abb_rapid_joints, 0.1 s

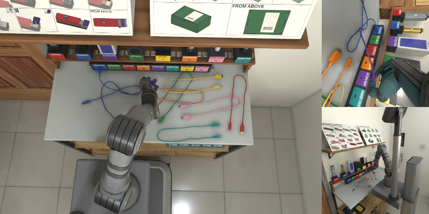R joints 22 30 3 129 -31 -40 -48, 522 -104 105, 58 -48 -66, 67 74 6, 6, tips 14 26 90, 16 51 92, 6 38 53. Torso joints 578. Base. Camera 90 -152 1145, 29 1 -96, 3 -100 0
MoveAbsJ [22.3,29.9,3.4,128.6,-30.9,-40.4,-48.3], vmax, fine, tool0;
g_MoveTo 5.8;
Set_thumb [14.5,26.4,90.4];
Set_index [15.8,51.4,91.6];
Set_middle [5.6,38.3,52.8];
Set_torso [578.1];
Set_base [0.0,0.0,0.0];

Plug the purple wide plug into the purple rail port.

MoveAbsJ [29.4,35.1,4.5,121.0,-58.0,-41.4,-36.9], vmax, fine, tool0;
g_MoveTo 0.0;
Set_thumb [16.5,44.4,80.3];
Set_index [18.8,34.4,80.6];
Set_middle [5.6,38.2,52.8];
